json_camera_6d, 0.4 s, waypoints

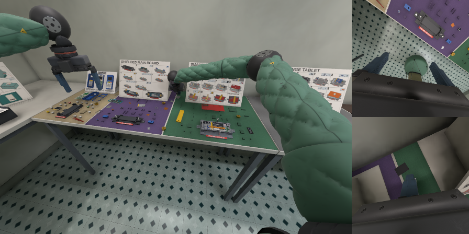R 28 -206 996, 21 32 92, 93 23 -29, 0. L -385 -121 491, 0 79 61, 98 -10 14, 110. Base. Camera 487, 0 -79 -62
{"right": {"position": [0.028, -0.206, 0.996], "rotation": [0.304, -0.918, 0.255, 0.930, 0.228, -0.287], "gripper": 0.000}, "left": {"position": [-0.385, -0.121, 0.491], "rotation": [-0.174, -0.606, 0.776, 0.985, -0.104, 0.139], "gripper": 0.110}, "base": [0.000, 0.000, 0.000]}

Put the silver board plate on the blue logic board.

{"right": {"position": [0.025, -0.205, 0.998], "rotation": [0.217, -0.936, 0.277, 0.965, 0.163, -0.206], "gripper": 0.000}, "left": {"position": [-0.384, -0.121, 0.491], "rotation": [-0.173, -0.607, 0.776, 0.985, -0.103, 0.139], "gripper": 0.110}, "base": [0.000, 0.000, 0.000]}
